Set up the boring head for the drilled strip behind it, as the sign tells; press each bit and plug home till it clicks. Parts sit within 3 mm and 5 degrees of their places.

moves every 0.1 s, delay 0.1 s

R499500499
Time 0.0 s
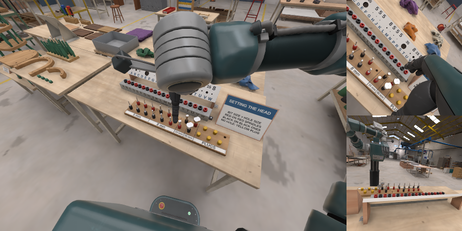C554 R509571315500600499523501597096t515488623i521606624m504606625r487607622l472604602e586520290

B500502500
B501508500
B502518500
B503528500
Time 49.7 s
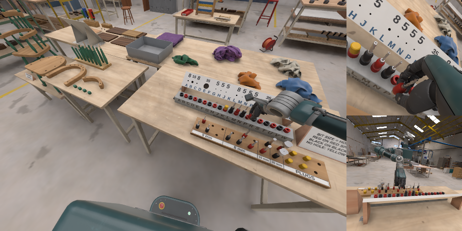C553 R606627346500600500546500589008t515533624i524560625m506552624r490543556l478542551e624555249

R507503515
R503500506
R500499501
hold
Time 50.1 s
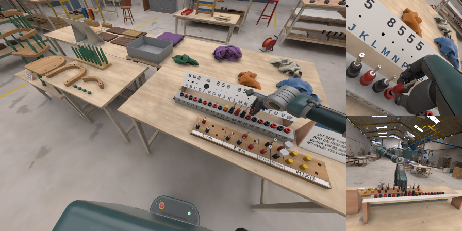C554 R610628353500600499546500589008t515533624i524560625m506552624r490543556l478542551e622556254

hold
R499501499502501500500t502523491i498485494m500494497e501496500
R500503498505501500500t502524491i497484494m500493497
R501503497506500500500t502525490i497483493m500492496
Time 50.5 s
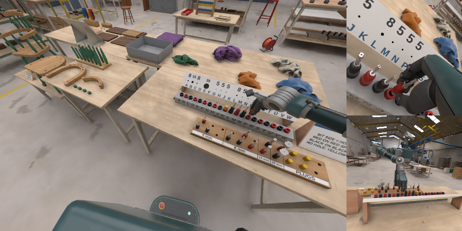C554 R610629354500600501547499588008t515533624i524560625m506552624r490543556l478542551e622555255

R500505496505499501500
R499504498m499492496
R498504499
R498505500
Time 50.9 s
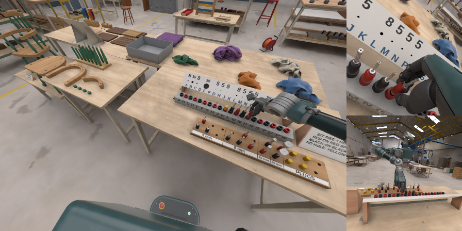C553 R611631353499600507546494588008t514534624i525560625m506553625r490543556l478542551e623556252

R499505499
R499505499
R499506499
R499508499
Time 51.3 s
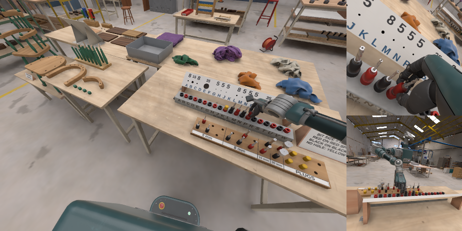C553 R611633353499600507546494588007t513534623i525560625m505552625r490543556l478542551e623557253

R499508499t505524491i496482493
R499508499
R499510499
R499512499
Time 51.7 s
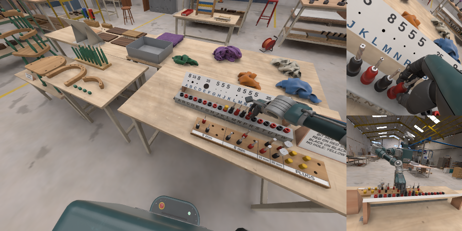C553 R611634354499600508546493588007t513534623i525560625m505552625r490543556l478542551e623558254

R498514498
R499512499i495482492m500494497
Rt505525490i496486495m500490494
R499500501500500500500
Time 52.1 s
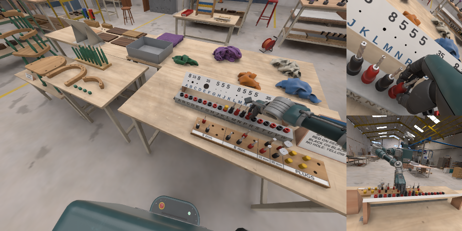C553 R611635354499600508546493588007t513534623i524559625m505551624r490543556l478542551e623559254

R499500500499500500500
hold
hold
hold
hold
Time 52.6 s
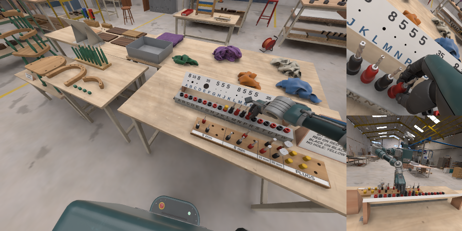C553 R611635354500600507546494588007t514533624i524560626m507551624r490543556l478542551e623559254

R498500499t503524491i497486495m499491496
R498499499499501500500t501512497i499493498m499496498
R497497499t500499500i500499500m500500499
R497497499t500499500i500501500m500501500
R498497499t500499500i499502500m500502500
R498495499t500498500m500502500
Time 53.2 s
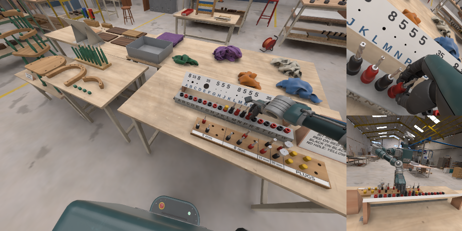C554 R611635353500600506547495588010t514532624i525561626m507552624r490543556l478542551e623558253

R498493499t500497500i500503500m500504500
R499489497t501491500i500508499m500516500r500499502l500499501
R503484494t501489500i500511499m500523500r500498506l501498505
R510481485t501493500i500508499r500498504l500498504
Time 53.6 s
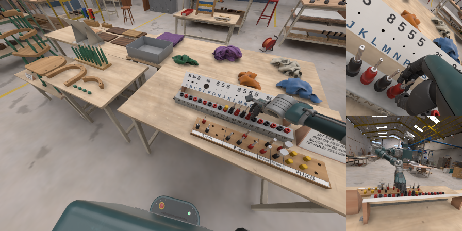C554 R611632353499600506547495588019t514528624i524566626m507558624r490543556l478542551e623558252

R517482476499499499500i500503500m500507501r500497504l501498504
R525486466m500499501r500498504l500499504
R529491459498499500500
R532496456m500498500l500501503
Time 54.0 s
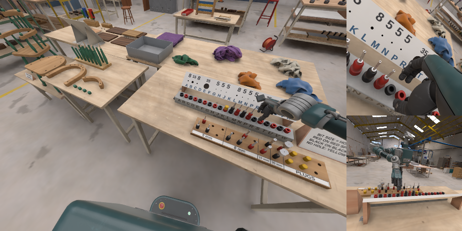C554 R617626344500600506546495589038t515521624i524573625m507575625r490539562l479539556e626556241

R532499456498499500500r500501502l501500502
R532502456
R531503456498499500500
R532503455
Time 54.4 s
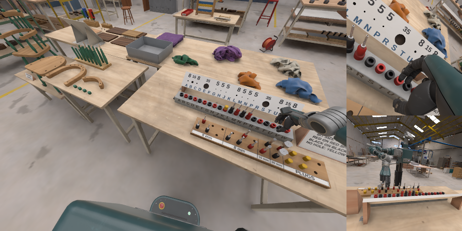C553 R630625327500600504545497589037t515521624i524573625m507573625r490540565l479539560e627556223

R531503457498500499500
R528503462498500499500
R522503469
R515502479499499500500
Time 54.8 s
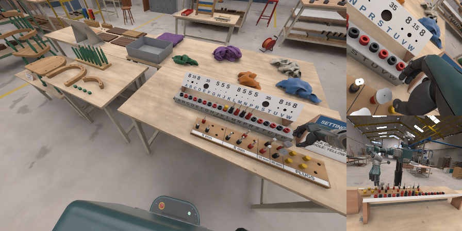C553 R643627310500600501545499589037t515521624i524573625m507573625r490540566l479539560e625556207

R508502486498499500500
R503501493
hold
hold
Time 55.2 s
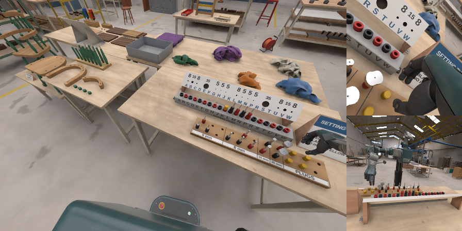C553 R648628303500600499544501590037t515521624i524573625m507573625r490540566l479539560e624556203

hold
hold
hold
R498499500
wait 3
R498511500t500504500i500495500m500495500
R498524501
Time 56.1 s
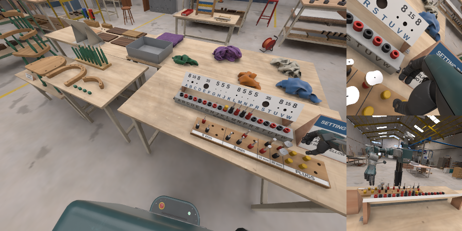C553 R648628303500600499544501590037t515521624i524573625m507573625r490540566l479539560e624556203

R498533501t500504500i500495500m500495500
R499532501t500503500i500495500m500495500
R499528500t500503500i500495500m500495500
R498522499t500503500i500495500m500495500
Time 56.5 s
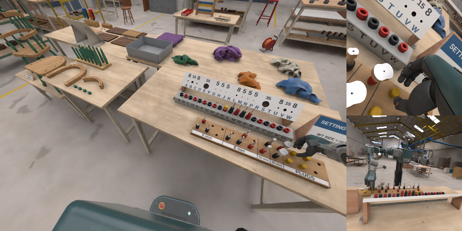C553 R648641304500600499544501590025t515526624i524566625m507566625r490540566l479539560e625557207

R498514499t500503500i500495500m500495500
R498507499t500503500i500495500m500495500
R499502500t500504500i500495500m500495500
Rt500501500i500494500m499500500
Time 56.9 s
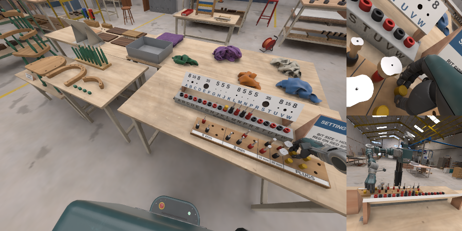C553 R648646304500600499544501590017t515528624i524559626m507561626r490540566l479539560e626557210

Rt500499500i500494500
Rt500502499i500499499m500498499
Rt501511498i499496498m500494498r500500499l500500499
Rt502518496i498494497m500491497r500500497l500500497
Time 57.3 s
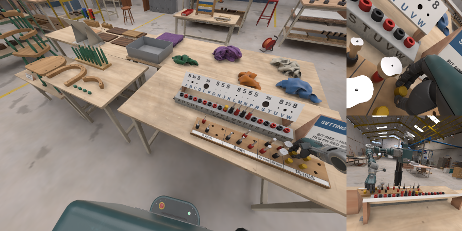C553 R648646304500600499544501590015t515528624i524556626m506560625r490540566l479539560e626557210

Rl501500497
R498499499501500500500i498493497m500491496r500500497
Rt501515495i498492497r500500497l501501497
Rm499490496
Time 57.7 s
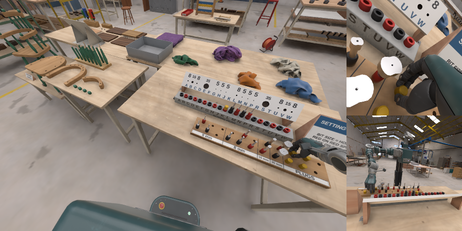C553 R648646304500600500544500590012t516531624i524556625m507560626r490540562l479539557e626557210

Rt501516495r500500497l500500498
R499497499t501517495r500501497l500500498
R499493499l500500498
R499488499i498492497r500501498l500501498
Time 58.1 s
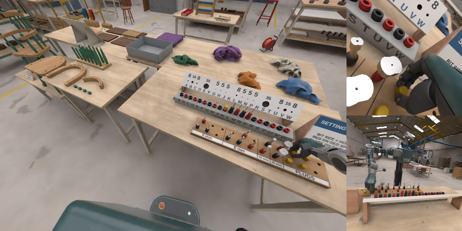C553 R648646304500600500544500590012t516531624i524556625m506559626r490540559l479540554e625557210

R498484500t501518494m500490495
R497478501i498491497r499501498l500501499
R496472502t501519494m500489495l500501499
R494464506r500501499
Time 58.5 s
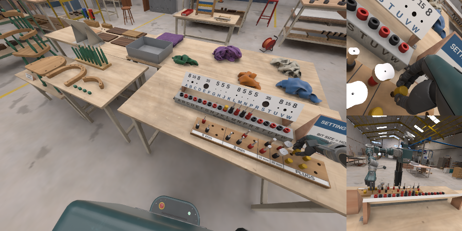C553 R647638304500600500544500590012t516531624i523556625m506559625r490541557l479541552e625557207

R489459513
R482461524500501500500t501520493r500502499l500501499
R475469533
R471481541t501521493m499488495
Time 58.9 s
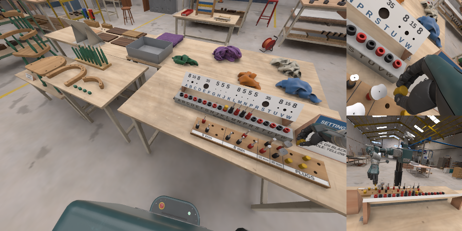C553 R643623312500600500545500589012t515531624i523556625m507559626r490543556l478542551e625556208

R468491544i498490496
R468500546500501500500
R468505545e501500550
R468508545
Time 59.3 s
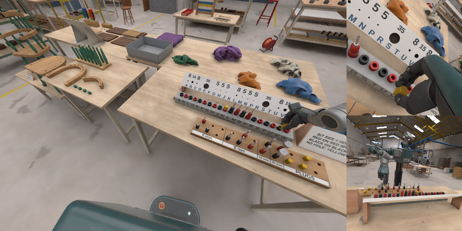C553 R631621330500600499545501589012t515531624i523556625m507559626r490543555l478542551e627556223

R469509543
R472512537500501500500
R478513529
R486512518501501500500
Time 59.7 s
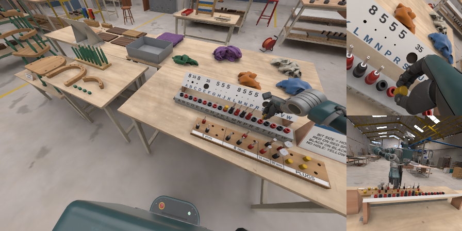C554 R620625346500600499546501589012t515531624i523556625m507559626r490543555l478542551e626558243

R492510508
R496505502
R498502500
Ri499491497m499488494
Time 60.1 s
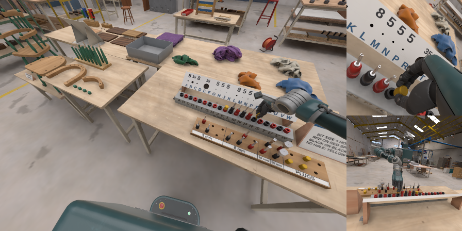C553 R617629350500600500547500588012t515531624i523556625m507559626r490543555l478542551e624559249

hold
Rt502524491i498490496m499486493
R497500500499500498500t502529488i497488494m499484491
R496502502499500497500t503530487m499483491
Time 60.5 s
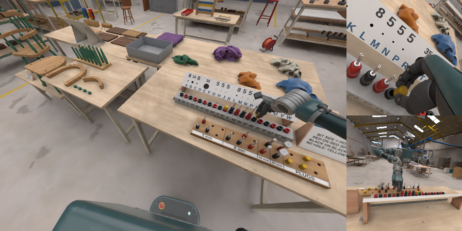C553 R617629350500600500547500588011t515531624i524555625m506559626r490543555l478542551e624560249

R495503502499500497500i497488495
R497504500
R498505499
R499505499
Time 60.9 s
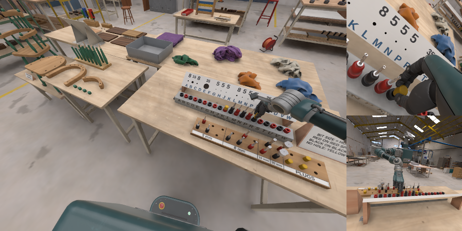C554 R616631351503600498547500588011t515531624i525555625m508559626r490543555l478542551e623560251

R499505499
R499505499
R499505499
R499505499t503529488m497482490e499498504
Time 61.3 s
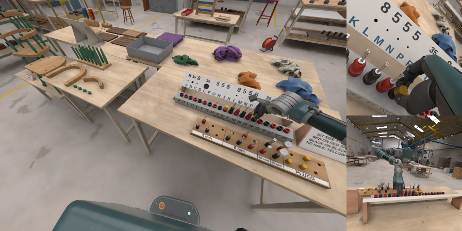C553 R616634351503600498547500588011t515531624i525555625m508559626r490543555l478542551e623561251

R499505499e499498504
R499505500e499501503
R499507499
R499509499
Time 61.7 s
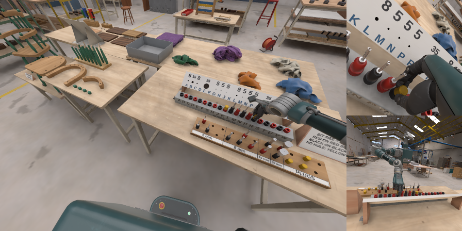C553 R617635351503600499547499588011t515531624i524554625m510559625r490543555l478542551e623560253

R499511499t504530488i497490496m495482491
R499513498
R500515498i496488494m497485493
R500517498
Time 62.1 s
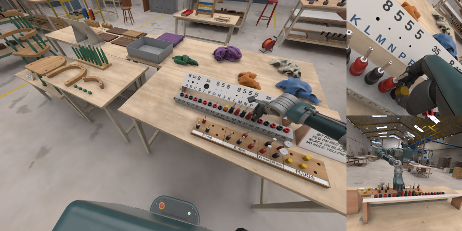C553 R617635352503600499547499588010t513531624i524554625m506559625r490543555l478542551e624561254

hold
R500516498
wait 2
R500507498t503519494i499493498m499491497
R499500499t500503500i500499500m500498500
